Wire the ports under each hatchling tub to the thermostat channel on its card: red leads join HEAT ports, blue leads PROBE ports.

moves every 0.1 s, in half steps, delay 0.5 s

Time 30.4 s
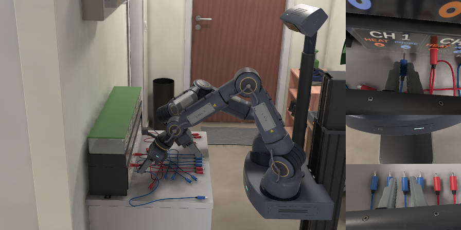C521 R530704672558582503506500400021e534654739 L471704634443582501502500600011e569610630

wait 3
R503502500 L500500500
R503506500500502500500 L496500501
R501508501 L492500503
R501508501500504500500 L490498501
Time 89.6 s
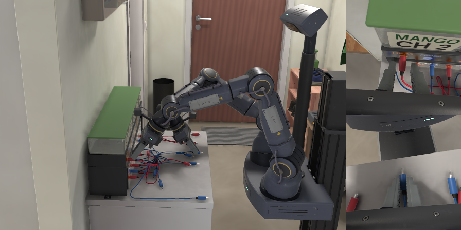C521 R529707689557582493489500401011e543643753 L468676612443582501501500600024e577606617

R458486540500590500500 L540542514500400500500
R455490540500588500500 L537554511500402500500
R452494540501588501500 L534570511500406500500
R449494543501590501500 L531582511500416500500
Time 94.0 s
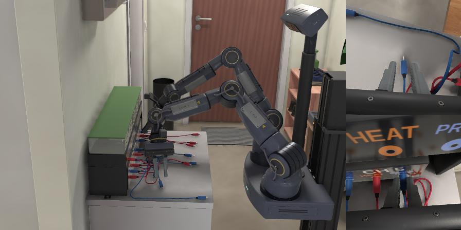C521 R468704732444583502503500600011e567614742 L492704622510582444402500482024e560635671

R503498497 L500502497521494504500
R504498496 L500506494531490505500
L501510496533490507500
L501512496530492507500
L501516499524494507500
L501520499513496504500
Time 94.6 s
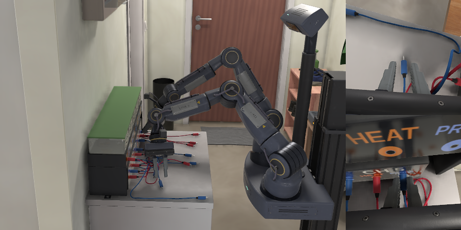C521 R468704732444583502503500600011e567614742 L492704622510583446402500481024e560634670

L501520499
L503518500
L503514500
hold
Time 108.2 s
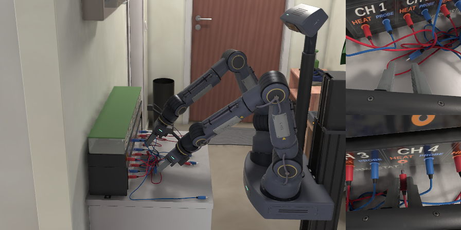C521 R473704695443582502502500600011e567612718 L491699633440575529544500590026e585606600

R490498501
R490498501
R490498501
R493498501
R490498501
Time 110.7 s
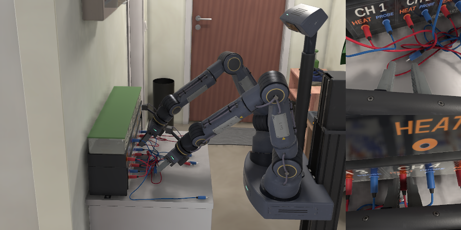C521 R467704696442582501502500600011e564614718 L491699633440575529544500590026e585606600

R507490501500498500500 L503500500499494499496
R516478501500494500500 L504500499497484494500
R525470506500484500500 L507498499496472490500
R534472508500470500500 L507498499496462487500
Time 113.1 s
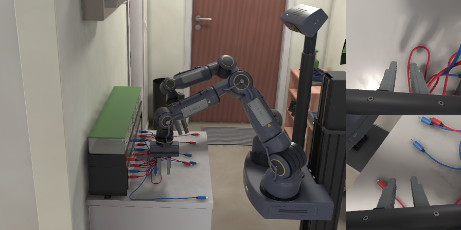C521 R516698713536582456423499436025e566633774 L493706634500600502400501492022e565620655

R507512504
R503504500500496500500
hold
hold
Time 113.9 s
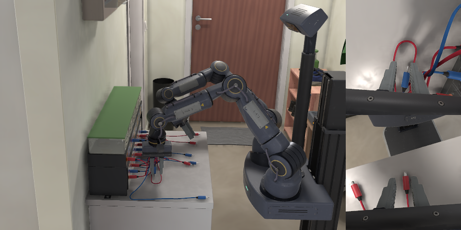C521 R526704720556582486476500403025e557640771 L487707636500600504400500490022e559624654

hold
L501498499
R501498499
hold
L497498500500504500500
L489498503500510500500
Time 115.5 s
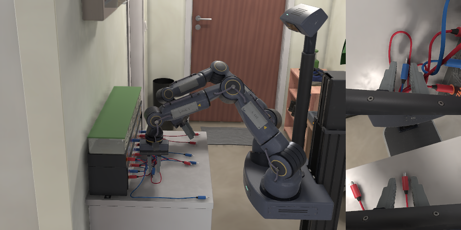C521 R526704720556582486476500403025e557640771 L485707641500600503400500498022e558626655

hold
hold
hold
hold
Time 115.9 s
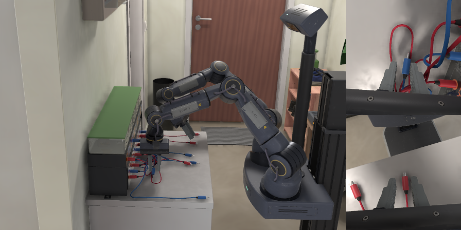C521 R526704720556582486476500403025e557640771 L485707643500600503400500498022e558626657

hold
hold
hold
L501498499500500500510
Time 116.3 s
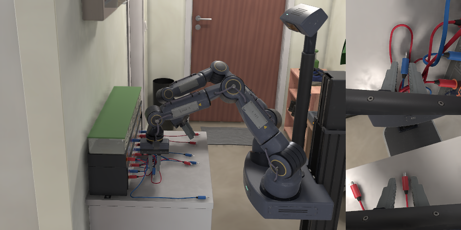C521 R526704720556582486476500403025e557640771 L485707643500600504400500498012e559626656

L501498499500500500507
hold
L503500500
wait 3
L501502501
L500506503
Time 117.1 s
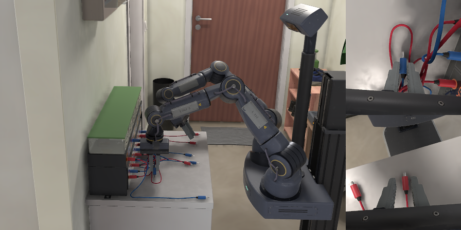C521 R526704720556582486476500403025e557640771 L485707643500600504400500498019e558626656

L500508503
L501506501
hold
hold
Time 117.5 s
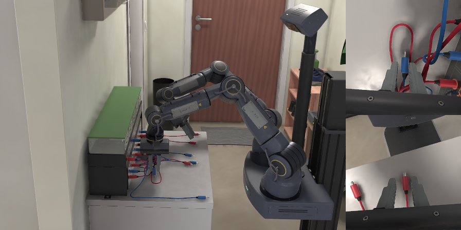C521 R526704720556582486476500403025e557640771 L485707643500600504400500498018e559626656

L501500499500500500482
hold
hold
hold
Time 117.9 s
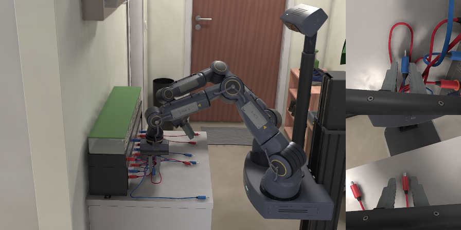C521 R526704720556582486476500403025e557640771 L485709643500600504400500498018e558626657

hold
hold
hold
hold
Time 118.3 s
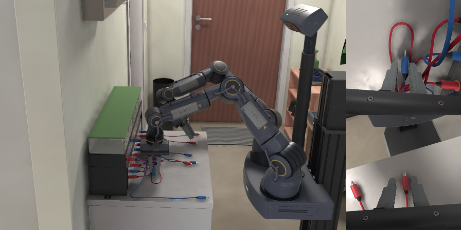C521 R526704720556582486476500403025e557640771 L485709644500600504400500498018e558626657

L506496491
L507494482497500500500
R501498499 L513490467493500499500
L518488456489502500500
L525484446483504500500
L528482443477508500500
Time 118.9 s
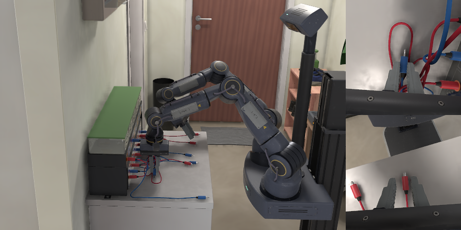C521 R526704720556582486476500403025e557640771 L485709644500600504400500498011e558626657

L528474440473518502500
L522470443472530503500
L517468452475536503500e530486513
L511470460480536503500
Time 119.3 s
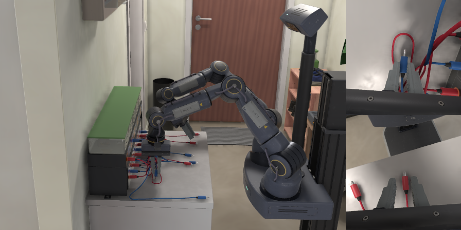C521 R526704720556582486476500403025e557640771 L487707637500600499400500498011e560625656

L506476472486528503500
L504484482489520503500
L501492490
hold
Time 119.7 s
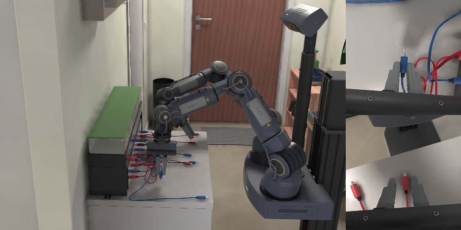C521 R526704720556582486476500403025e557640771 L492703626498598481401500511011e565621658

L501498499
hold
hold
L501490496499512501500
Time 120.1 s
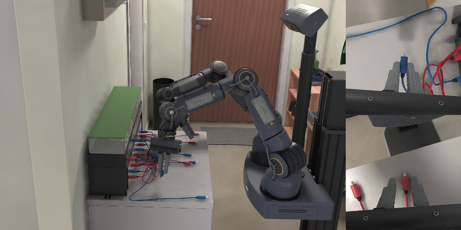C521 R526704720556582486476500403025e557640771 L494698620491595471405501532011e570618659

L499480493494526503500
L496466490490544507500
L490456490484558510500
L480448494483574514500
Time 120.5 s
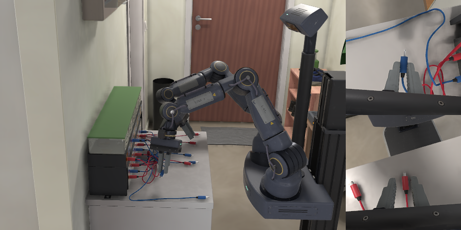C521 R526704720556582486476500403025e557640771 L494697620490595470406501533011e571618659

L467444502483582517500
L451448510487584518500
L438458520490580518500
L434472522496572516500
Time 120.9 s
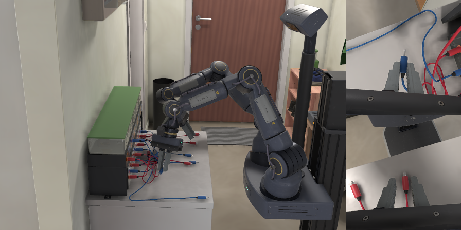C521 R526704720556582486476500403025e557640771 L493694619483594469413500549011e575614657

L441484520499560510500
L458494512500544506500
L473500507501528504500
L489500503501514501500
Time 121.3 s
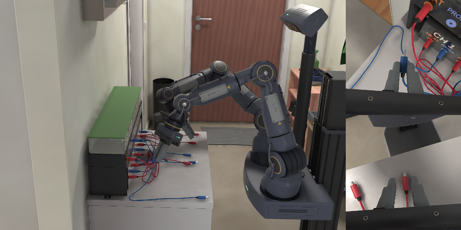C521 R526704720556582486476500403025e557640771 L486683619457587476453500588011e585606644

L499500501500506500500
hold
L501500499
hold
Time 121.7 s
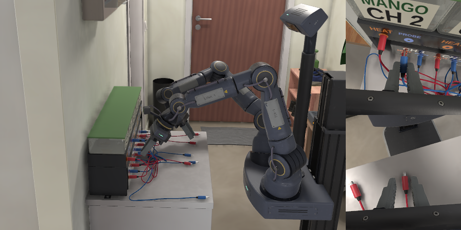C521 R526704720556582486476500403025e557640771 L473679623444583497496501600011e581605628

hold
L499500499
L494502500
L492502500
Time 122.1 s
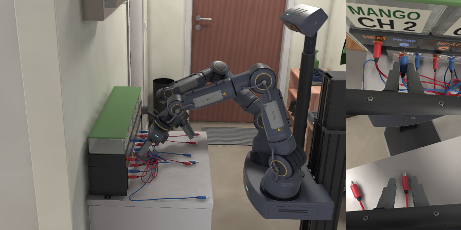C521 R526704720556582486476500403025e557640771 L472679624443582501503501600011e579605625

L492498500
L493498499
L493498499
L492498500
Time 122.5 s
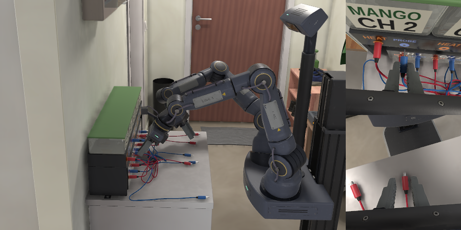C521 R526704720556582486476500403025e557640771 L471680623443582501502501600011e579605625

L490498501
L490498501
L490498501
L490496501
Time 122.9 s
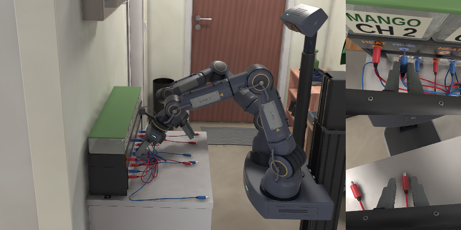C521 R526704720556582486476500403025e557640771 L469680623443582501502501600011e577606626

L489496500
L484496501
L483496500
hold
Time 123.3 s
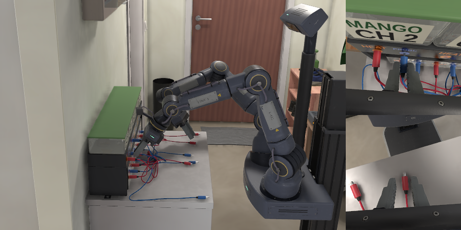C521 R526704720556582486476500403025e557640771 L467680623443583501502501600011e575607626

hold
R500512497 L496498501
R501524496 L503498500
R501530496 L504498501
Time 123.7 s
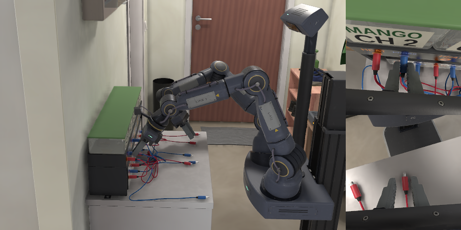C521 R526704720556582486476500403025e557640771 L466680623445583501502501600011e573608627

R503526497
R504522499
R503514500
hold
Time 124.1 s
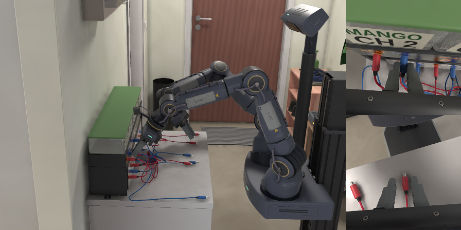C521 R526705720556582486476500403025e556641771 L466680623445583501502501600011e573608627

R501502499501498501475
hold
R503502500500500500500
hold
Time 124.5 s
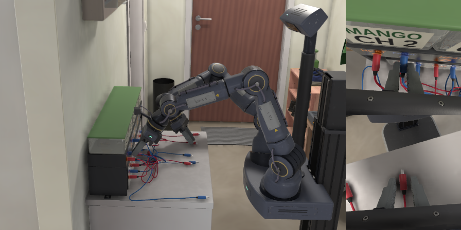C521 R526711719556582486476500403025e555643771 L466680623444583500502501600011e574607627

hold
R501502499
hold
hold
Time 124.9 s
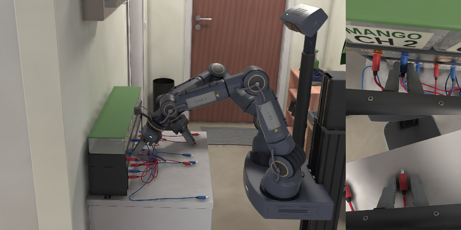C521 R526712719556582487477500403025e555643771 L466680623444583501502501600011e574607627

L503498500500500500500
hold
hold
hold
L501498499500500500500
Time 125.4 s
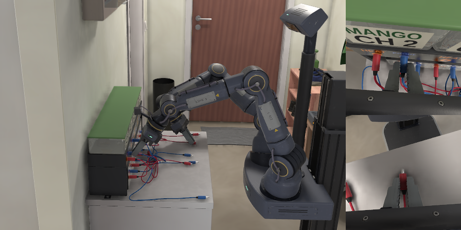C521 R526711719556582487477500403011e555643771 L466680623444583501502501600011e574607627

hold
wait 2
L501498499500500500512
hold
hold
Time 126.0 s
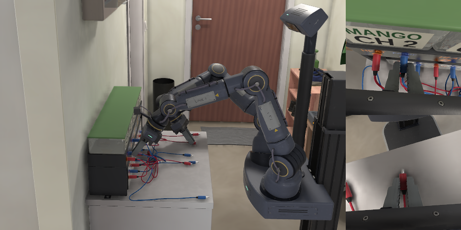C521 R526712719556582487477500403011e555643771 L466680623445583500502501600011e574608627

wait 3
R501498499 L504496501500500503500
R501484499 L511486506501502504500
R500464497500504500500 L523472514501506504500
R496438499500514500500 L534464537501514504500
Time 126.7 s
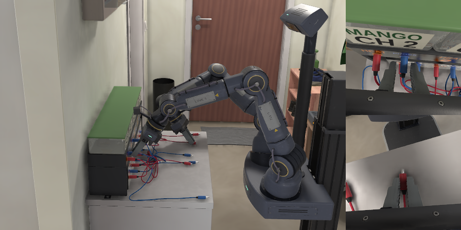C521 R526712719556582487477500403011e555643771 L466680623445583500502501600023e573608627

R492422500500528500500 L541466563500524503500
R483412503500548500500 L544474589501534504500
R475414503500566500500 L544486606501540504491
R466426503500580500500 L542498612501542504500
R462440504500588500500 L539506617503544506500
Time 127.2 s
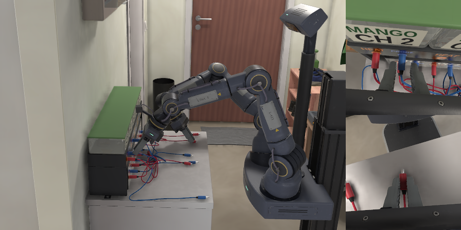C521 R525708719556582486476500403011e555642771 L468677625443582502504500600023e577606625

R459452507500590500500 L535516616503544506500
R459460507500588500500 L530528612503542506500
R455466509500590500500 L523542610504542504500
R451470510501590501500 L515554605504540504500
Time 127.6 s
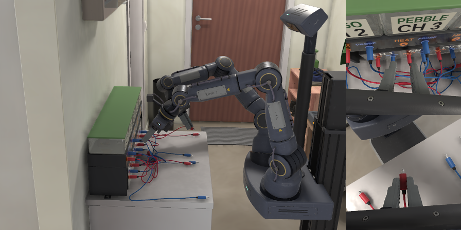C521 R522691719548582469446500416011e564633772 L476672642442580515526500597023e585603622

R449476512501592501500 L499568592504536504500e431530519
R451480513500592500500 L483576576504530504500e419540522
R449486514500590500500 L469574551504520501500
R448492516500590500500 L462566530504512501500
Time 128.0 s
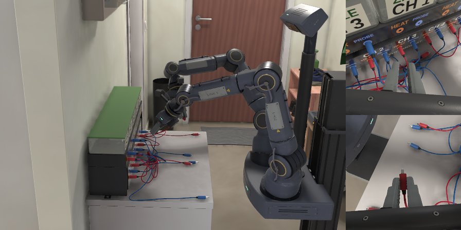C521 R513680721520582446406500466011e577624773 L483675667447578534555501584014e584603622

R448496516501590501500 L466548511
R448500516501590501500 L476530502
R446502517500588500500 L489514500
R445506519500584500500 L497504497
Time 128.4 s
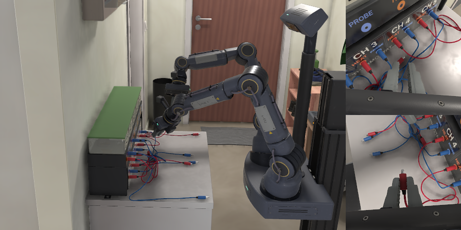C521 R502675723482582445405500531011e589615768 L483689687456576548574501567014e571609625

R445512516501572501500
R442516513501562501500
R452518509500540500500
R467516504500520500500
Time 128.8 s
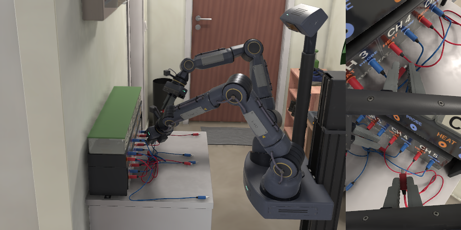C521 R491675727453582468443500582011e594610761 L476700691458575552578500563014e559616626

R484510501500508500500
R496502501
hold
hold
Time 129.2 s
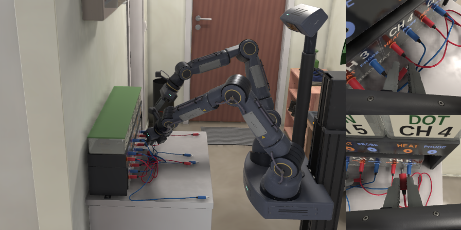C521 R478677730443582496493500600011e585609754 L476701691458574552578500563014e559617626

R500498497
R496496499
R493496499
R492496500
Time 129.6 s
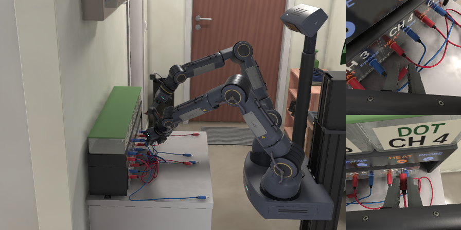C521 R474680731443582502503500600011e580611752 L476701691458574552578500563014e559617626

R492496500
R492496500
R490498499
R492498497
R493498499
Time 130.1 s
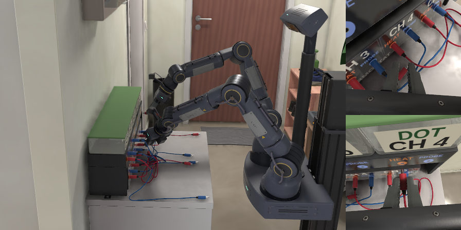C521 R472679731443582501502500600011e579611752 L476701691458574552578500563014e559617626

R492498500
R489498500
R487498499
R487498499
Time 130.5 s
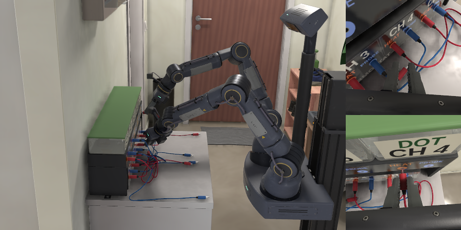C521 R470679731443582501502500600011e577612752 L476701691458574552578500563014e559617626

R487496499
R487496499
hold
hold
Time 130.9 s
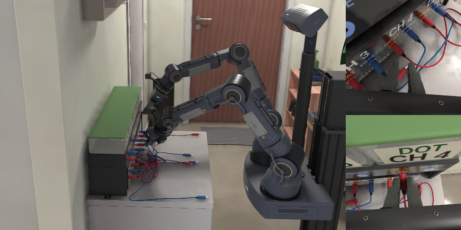C521 R469679731443582502503500600011e575613752 L476701691458574552578500563014e559617626

R496498499500500506500 L499508501501504501500
R504498499e509498508 L499516501503508503500
R506498497 L499524501503510503500
R506498497 L501524501503510503512
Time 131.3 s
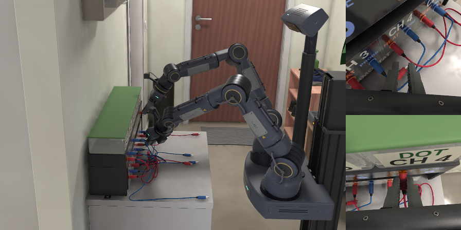C521 R468679731444583502503500600011e574613752 L476700691458574552578500563014e559617626

L501520501
L503512500
L504508499
L503508497
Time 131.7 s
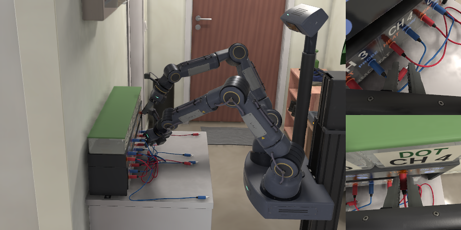C521 R468679731443582502503500600011e575613752 L475702691459574554580500561014e557618625

L500510494
L501518493
L506520489
L510522484501500499474
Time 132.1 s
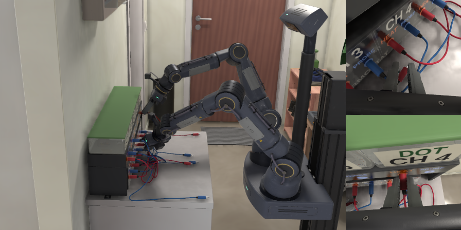C521 R468679731442582502503500600011e575613753 L475707692461573556582500557024e553621622

L510520484
hold
hold
hold
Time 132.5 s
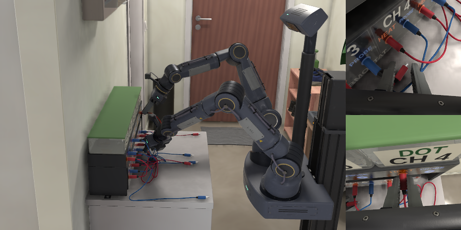C521 R468679731442582502503500600011e575613753 L475708692460572556582501557026e553622621

hold
hold
hold
hold
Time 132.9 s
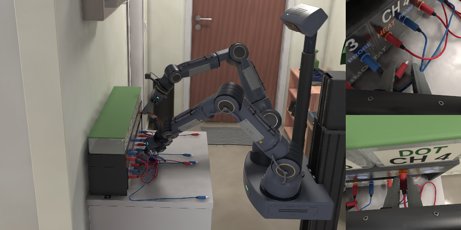C521 R468679731442582502503500600011e575613753 L476709691459571557583502556026e552622619

R494498497
R486498497
hold
R487498499
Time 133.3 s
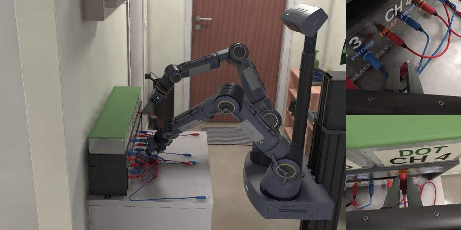C521 R468679731442582502503500600011e575613753 L476709690459571558582501557010e552622618

R494498500
R501498499
hold
hold
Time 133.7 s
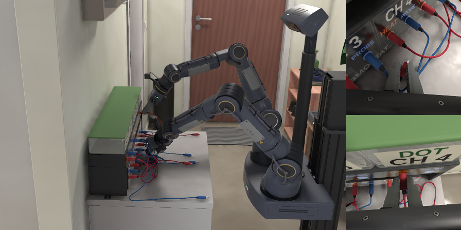C521 R468679731443582502503500600011e574614753 L476709690459571557582501557010e552623618

L501498499500500500500
hold
hold
hold
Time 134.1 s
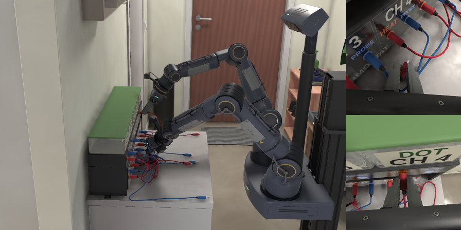C521 R468679731443582502503500600011e574613753 L476709690459571558582501557010e552623618

L503498500500500500523
hold
hold
hold
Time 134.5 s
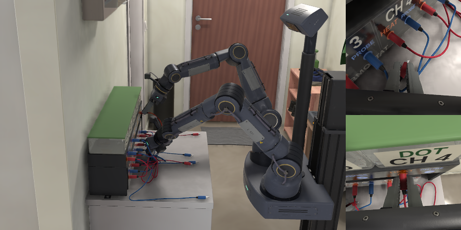C521 R468679731443582502503500600011e575613753 L476709690459571558582501557010e552622618

hold
L496498496
hold
L497506497500500500500
